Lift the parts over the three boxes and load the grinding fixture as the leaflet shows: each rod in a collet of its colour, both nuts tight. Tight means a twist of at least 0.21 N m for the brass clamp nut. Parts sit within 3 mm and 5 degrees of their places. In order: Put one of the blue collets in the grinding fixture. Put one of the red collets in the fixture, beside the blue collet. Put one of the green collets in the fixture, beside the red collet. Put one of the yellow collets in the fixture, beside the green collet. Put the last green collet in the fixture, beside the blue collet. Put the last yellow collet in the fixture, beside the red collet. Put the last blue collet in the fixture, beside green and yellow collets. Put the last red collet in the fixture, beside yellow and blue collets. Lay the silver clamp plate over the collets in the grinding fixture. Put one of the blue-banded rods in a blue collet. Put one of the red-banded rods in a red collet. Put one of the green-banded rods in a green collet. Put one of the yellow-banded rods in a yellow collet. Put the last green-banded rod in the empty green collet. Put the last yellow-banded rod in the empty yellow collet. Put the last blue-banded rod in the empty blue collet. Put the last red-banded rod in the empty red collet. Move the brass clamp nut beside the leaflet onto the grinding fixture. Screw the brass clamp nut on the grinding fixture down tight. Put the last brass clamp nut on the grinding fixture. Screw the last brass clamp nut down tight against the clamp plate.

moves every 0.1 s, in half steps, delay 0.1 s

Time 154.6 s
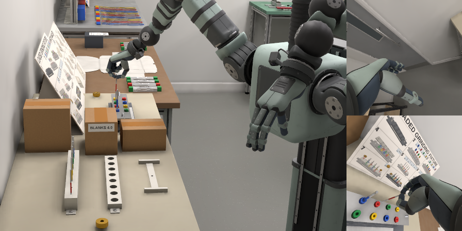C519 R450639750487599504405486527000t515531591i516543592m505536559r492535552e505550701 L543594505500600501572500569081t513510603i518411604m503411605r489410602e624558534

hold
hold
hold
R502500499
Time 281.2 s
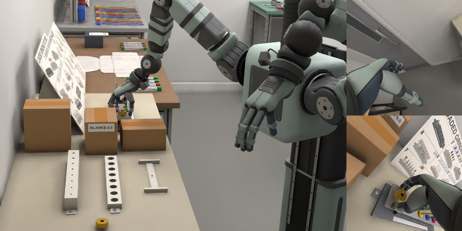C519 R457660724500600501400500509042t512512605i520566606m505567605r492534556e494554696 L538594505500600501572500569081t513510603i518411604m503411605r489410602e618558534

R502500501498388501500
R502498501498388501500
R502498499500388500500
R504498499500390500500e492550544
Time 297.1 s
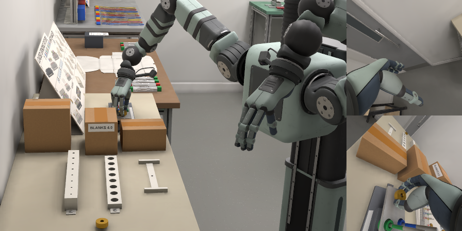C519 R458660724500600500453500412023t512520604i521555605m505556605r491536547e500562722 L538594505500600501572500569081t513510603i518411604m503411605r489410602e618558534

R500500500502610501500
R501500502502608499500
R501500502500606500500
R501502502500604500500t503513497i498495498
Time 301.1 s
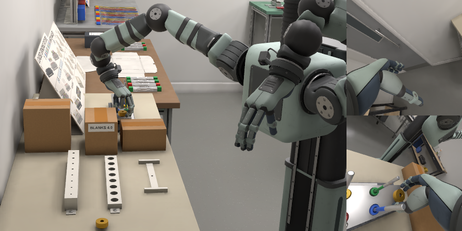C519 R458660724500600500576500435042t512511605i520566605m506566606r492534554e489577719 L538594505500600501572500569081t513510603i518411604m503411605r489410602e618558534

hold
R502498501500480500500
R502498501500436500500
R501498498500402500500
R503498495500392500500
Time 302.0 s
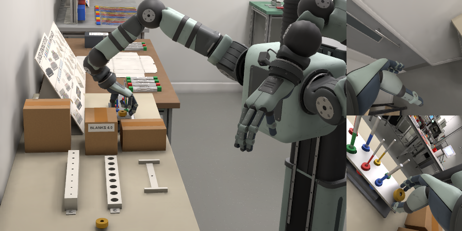C519 R458660724500600500595500531042t512512605i520567605m505567606r492534555e483569693 L538594505500600501572500569081t513510603i518411604m503411605r489410602e618558534

R502500501498392501500
R500500500501392502500
R499500502501392502500
R501500502498392501500
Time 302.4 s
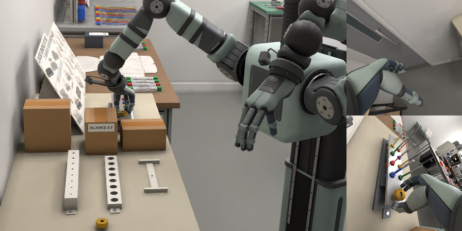C519 R458660724500600500543500590042t512512605i520567605m505567606r492534555e489559681 L538594505500600501572500569081t513510603i518411604m503411605r489410602e618558534

R501500502498392501500
R499500502499390502500
R499500502501392502500
R501500502500398500500e520482546
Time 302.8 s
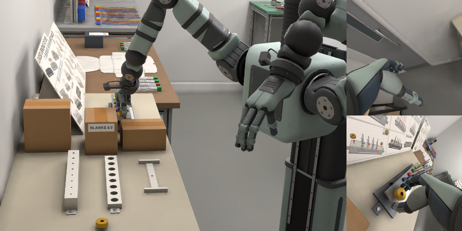C519 R458660724500600500465500594042t512512605i520567605m505567606r492534555e495552682 L538594505500600501572500569081t513510603i518411604m503411605r489410602e618558534

R501500502498404501500e510494535
R499498502499404502500e498508538
R499498502499402502500e487522548
R499498502500400500500e491526571
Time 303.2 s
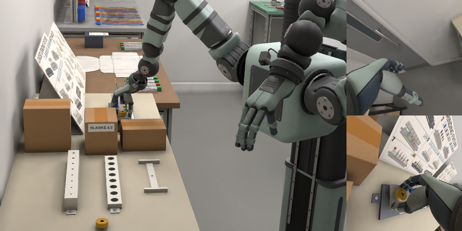C519 R458661724500600500411500546042t512512605i520567605m505567606r492534555e497550690 L538594505500600501572500569081t513510603i518411604m503411605r489410602e618558534

R499498502500396500500
R501498502498392501500
R502500501498390501500
R504500501498388501500
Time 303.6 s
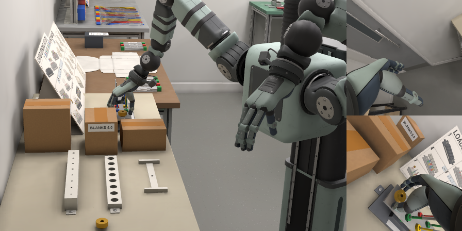C519 R458660724500600501404500473042t512512605i520567605m505567606r492534555e497555707 L538594505500600501572500569081t513510603i518411604m503411605r489410602e618558534

R504500499498388501500
R502498499500390500500
R502498501500392500500
R504498501499392498500e492552536
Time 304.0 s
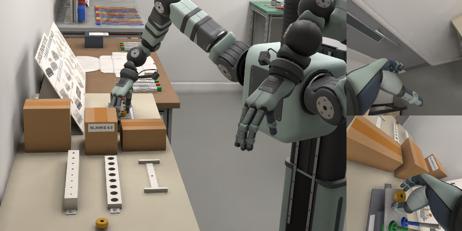C519 R458660724500600500446500416042t512512605i520567605m505567606r492534555e495565717 L538594505500600501572500569081t513510603i518411604m503411605r489410602e618558534

R506498500499390498500e495548533
R504496501500392500500e488544518
R504498501500392500500
R502498501500392500500e471530473
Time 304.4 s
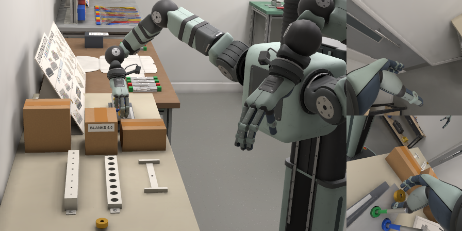C519 R458660724499600500534500406042t512512605i520567605m505567606r492534555e493576723 L538594505500600500572500569081t513510603i518411604m503411605r489410602e618558534

R504498501502392499500
R503496497499424498500e471502450
R503498497499466498500
hold
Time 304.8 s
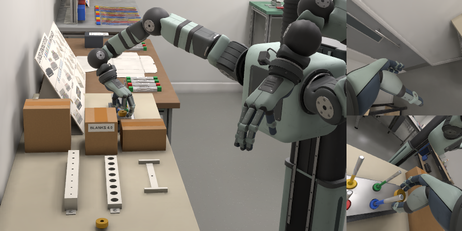C519 R458660724500600500587500452042t512512605i520567605m505567606r492534555e486580715 L537594505500600501572500569081t513510603i518411604m503411605r489410602e618558534

R505498503
hold
hold
Rt500503500i500498500m500497500
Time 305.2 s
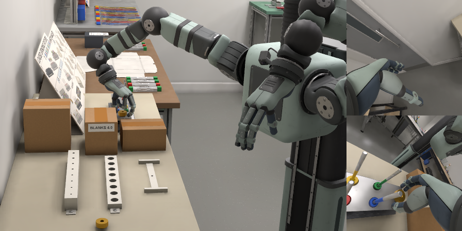C519 R458660724500600500589500454042t512512605i520567605m505567606r492534555e486579714 L538594505500600500572500569081t513510603i518411604m503411605r489410602e618558534

Rt500505500i500495500m500494500
Rt500505500
Rt500505500i500495500m500494500
Rt500505500i500495500m500494500
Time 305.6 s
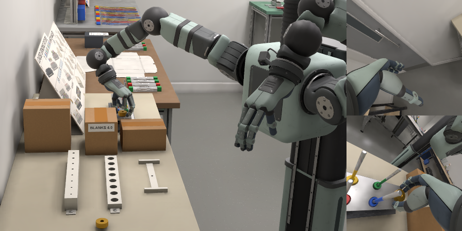C519 R458660724500600500589500454034t513515605i520563605m505562606r492534555e486579714 L538594505500600501572500569081t513510603i518411604m503411605r489410602e618558534

Rt500505500i500495500m500494500
Rt500501500i500495500m500494500
Ri500495500m500499499
Ri500495500
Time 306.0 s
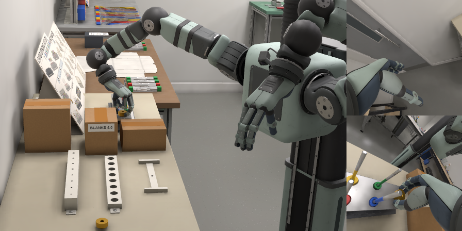C519 R458660724500600500589500454026t513518605i520557605m505556606r492534555e486579714 L538594505500600501572500569081t513510603i518411604m503411605r489410602e618558534

Rt500506499i499499500m500497499
Rt501510498i499498499m500495499r500500499
Rr500500497
Rt500510498i500497499m500495499
Ri500496499
Rr500500498
Ri499496499m500495498r500500498
hold
Rr500500498
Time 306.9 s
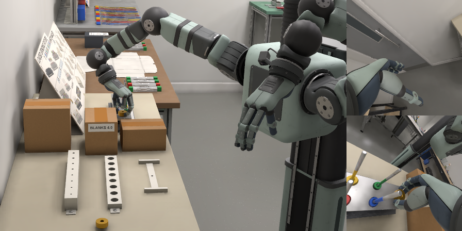C519 R458660724500600500589500454024t513519605i520556605m505555606r492534551e486579714 L538594505500600501572500569081t513510603i518411604m503411605r489410602e618558534

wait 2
Rr500501499
R502498499500514500500
R502498499501554502500
R502498499501590502500
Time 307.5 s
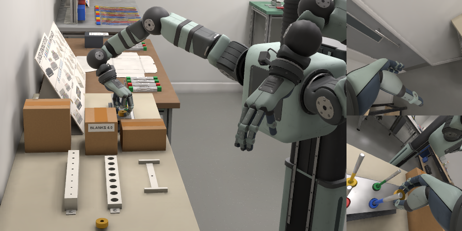C519 R458660724500600500584500447023t512519605i520556605m505555606r492535549e486579716 L538594505500600501572500569081t513510603i518411604m503411605r489410602e618558534

R502498499500608500500r500501499
R502500499500610500500
R501500498500608500500
R501500498501610502500t502510498
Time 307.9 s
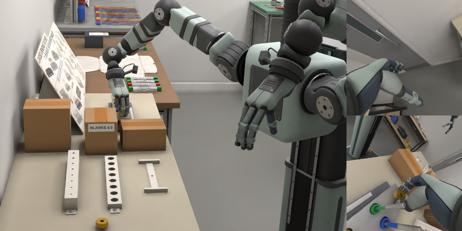C519 R458660724500600500532500405023t511519605i520556605m505555605r492535548e495573725 L538594506500600500572500569081t513510603i518411604m503411605r489410602e618558534

R502500499501610502500t503511498r500501499e522448483
R502500499502610499500t503513497i499496499m500494498e506452463
R502500499502610499500t503514497e493458448
R502500499500608500500i499495499e494460443
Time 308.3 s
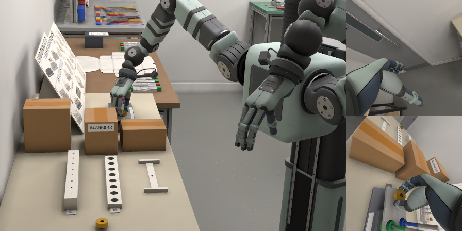C519 R458660724500600500444501417023t511519605i520555605m505555605r492536547e500562722 L538594505500600500572500569081t513510603i518411604m503411605r489410602e618558534

R502500499500610500500t503513497
R502502499500608500500
R502502499502606499500
R502502499502602499500
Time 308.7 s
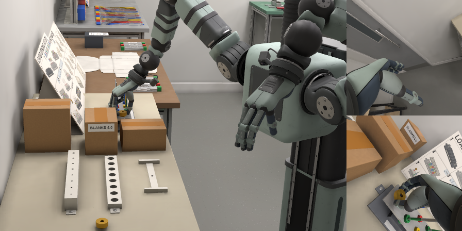C519 R458660724500600499401500483023t512520604i520555605m505555605r492536547e500554711 L538594505500600501572500569081t513510603i518411604m503411605r489410602e618558534

R504502499502600499500e481484399
R503504497502594499500e491488419
R503504497501592498500e497492447
R504502499499594498500e489504449
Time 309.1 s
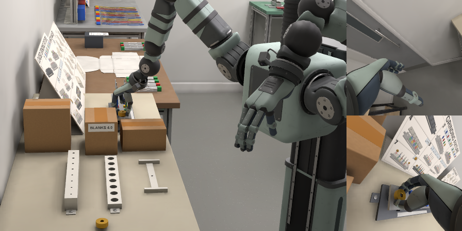C519 R458660724499600500415499553023t512520604i520556605m505556605r492536547e498549693 L538595505500600501572500569081t513510603i518411604m503411605r489410602e618558534

R502502499502598499500
R501502498501606498500
R501500498501610498500
R501500498500610500500
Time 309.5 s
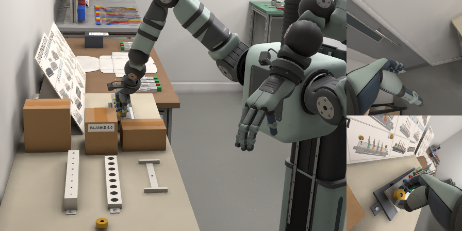C519 R458660724500600500473500596023t513520604i520556606m505556606r492536547e495552681 L538594505500600501572500569081t513510603i518411604m503411605r489410602e618558534

R501500498500610500500e470536511
R503500497500610500500
R501500498500610500500
R501500498500610500500
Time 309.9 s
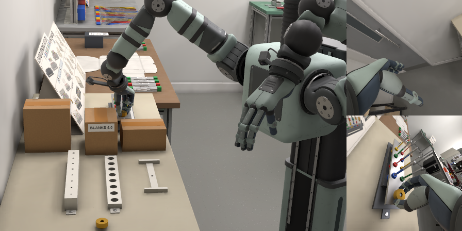C519 R458660724499600501552500586023t513520604i520556606m505556606r492536547e489559681 L538594505500600501572500569081t513510603i518411604m503411605r489410602e618558534

R501498498500610500500
R501498498500610500500
R502498499498608501500t502511498i499493498
R504498499498610501500t502509498m500494498
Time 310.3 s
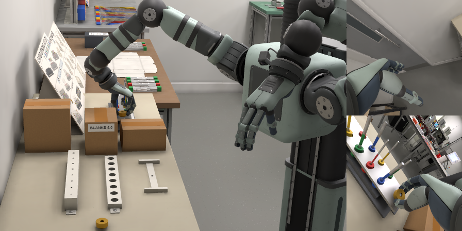C519 R458660724500600501598500521023t513521604i520556606m505556606r492536547e484569693 L538594505500600501572500569081t513510603i518411604m503411605r489410602e618558534

R502498499500608500500t501508498i499494498
R502498499500610500500m500495499
R502498499500588500500i499495499
R502498499500546500500t501510498
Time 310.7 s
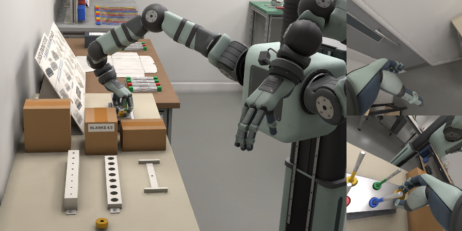C519 R458660724500600501588501452023t513520604i520556605m505555606r492536547e486576712 L538594505500600501572500569081t513510603i518411604m503411605r489410602e618558534

R503498497500512500500t501509499
R503498497
hold
R502498499t501505499i500498499m500498499
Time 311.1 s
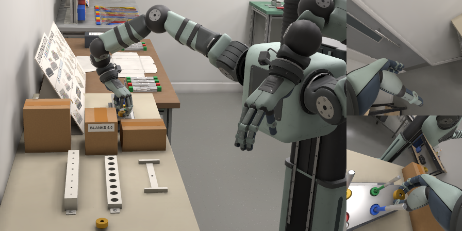C519 R458660724500600500576500435023t513519605i520555605m505555606r492536547e488578718 L538594505500600501572500569081t513510603i518411604m503411605r489410602e618558534

Rt500501500i500499500m500501500
Rt500499500i500501500
Rm500501500
Rt500499500i500501500m500501500
Ri500501500m500501500
Rt500495499i500505500m500504500
Rt500493499i499508499m500509499r500499504
Ri499508499m500509499r500497505
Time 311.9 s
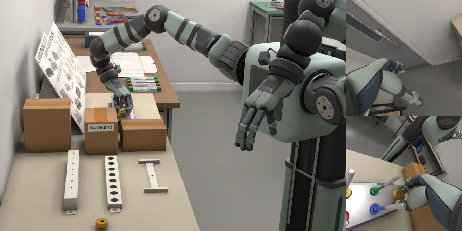C519 R458660724500600500576500435029t513517605i521559606m505558606r492536547e488578718 L538594505500600501572500569081t513510603i518411604m503411605r489410602e618558534

Rt500497500i500505500r500498505
Rt499500500r500499504
Rt500501500r500500504
hold
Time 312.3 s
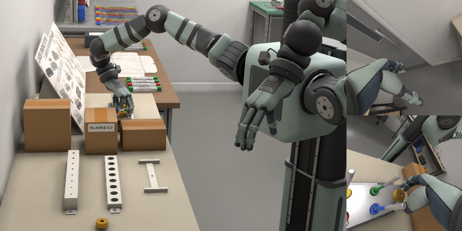C519 R458660724500600500576500435043t513511604i520566605m505567605r492534552e488578718 L538594505500600501572500569081t513510603i518411604m503411605r489410602e618558534

hold
R502498501500480500500
R502498501501438502500
R503498497501406502500
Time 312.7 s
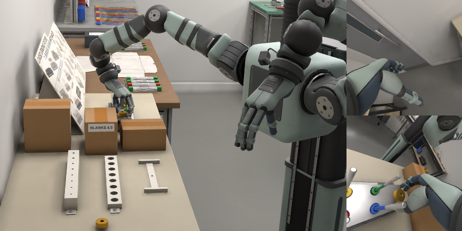C519 R458660724500600500577500436042t513512604i520566605m505567605r492534555e487578716 L538594505500600501572500569081t513510603i518411604m503411605r489410602e618558534

R503498497500394500500
R504498499500392500500
R502498501500392500500
R502498501500394500500
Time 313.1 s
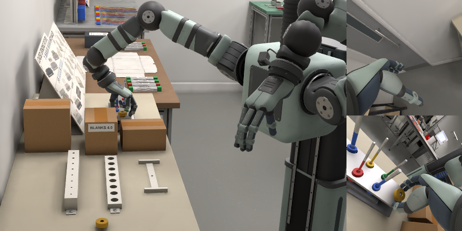C519 R458660724500600500600500510042t513512604i520566605m505567605r492534555e483571698 L538594505500600501572500569081t513510603i518411604m503411605r489410602e618558534

R502498501500394500500
R502498501500394500500e523456441
R501500502500392500500
R501500502500392500500
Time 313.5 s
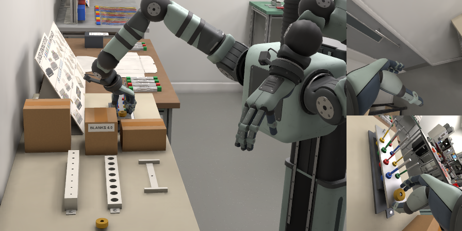C519 R458660724500600500563500578042t513512604i520566605m505567605r492534555e487562685 L538594505500600501572500569081t513510603i518411604m503411605r489410602e618558534

R501500502498392501500
R501500502499394502500
R501500502499394502500
R499498502498394501500
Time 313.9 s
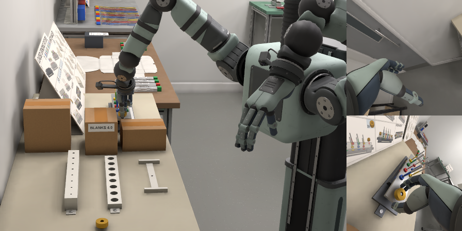C519 R458661724500600500488500599042t513512604i520566605m505567605r492534555e493554680 L538594505500600501572500569081t513510603i518411604m503411605r489410602e618558534

R499500502500394500500e524478555
R501502502501398502500e513490544
R501500502499402502500e500504537
R499498502498402501500e489518541
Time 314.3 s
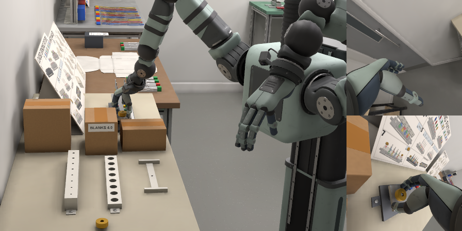C519 R458661724500600500422500563042t513512604i520566605m505567605r492534555e498549690 L538594505500600501572500569081t513510603i518411604m503411605r489410602e618558534

R499496502498400501500e492526565
R499498502498396501500
R501498502499394502500
R502498501498392501500
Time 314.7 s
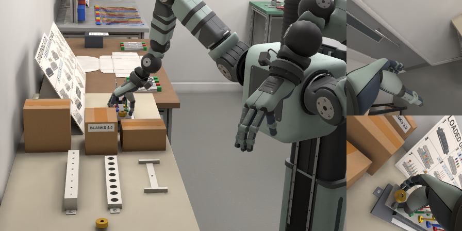C519 R458660724500600500400500495042t513512604i520566605m505567605r492534555e497553702 L538594505500600501572500569081t513510603i518411604m503411605r489410602e618558534

R502498501500390500500
R502500499500392500500
R504500499500392500500
R504498501498392501500
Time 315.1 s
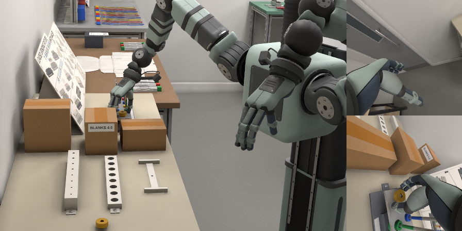C519 R458660724500600500434500425042t513512604i520566605m505567605r492534555e496562715 L538594505500600501572500569081t513510603i518411604m503411605r489410602e618558534

R504498501498392499500e489554534
R504498501500392500500e492550531
R502498501500394500500e491546519
R504498501500394500500
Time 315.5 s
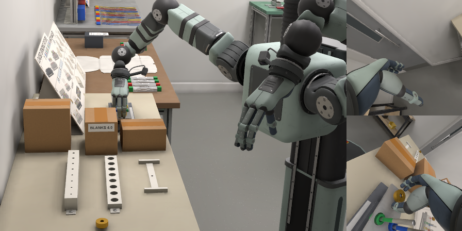C519 R458660724499600500509500400042t513512604i520566605m505567605r492534555e494573722 L538594505500600501572500569081t513510603i518411604m503411605r489410602e618558534

R504496501502394499500e472532481
R504498501502394499500e465518458
R503496497499392498500e459504429
R503498497499398498500e455496403
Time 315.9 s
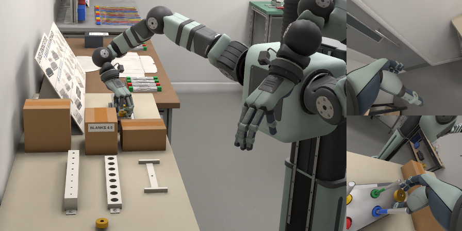C519 R458660724499600500577501437042t513512604i520566605m505567605r492534555e488580719 L538594505500600500572500569081t513510603i518411604m503411605r489410602e618558534

R503498497499434498500
R504498499500476500500
R505498503
hold
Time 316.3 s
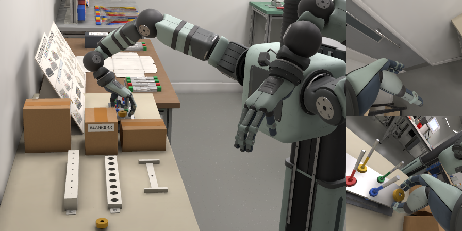C519 R458660723500600500598500481042t513512604i520566605m505567605r492534555e482579705 L538595505500600501572500569081t513510603i518411604m503411605r489410602e618558534

R502498499500500500500
hold
Rt500503500i500497500m500497500
R502500501t500505500i500495500m500495500
